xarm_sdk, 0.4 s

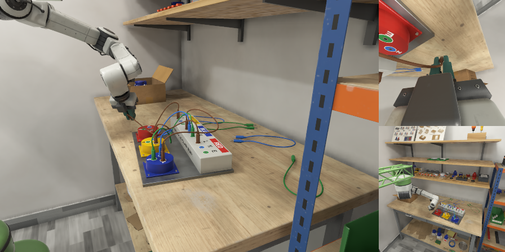R 688 12 74, 24 52 -82, -91 41 0, 11. Base. Camera 647 -1038 387, 26 91 -33, 96 -27 -1
arm.set_servo_cartesian([687.9, 11.9, 74.1, -180.0, 34.9, -114.4])
arm.set_gripper_position(97)
base.move(0.0, 0.0, 0.0)

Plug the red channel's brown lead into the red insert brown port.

arm.set_servo_cartesian([664.7, -22.7, 88.8, -180.3, 16.8, -87.0])
arm.set_gripper_position(0)
base.move(-0.2, 0.0, 0.0)
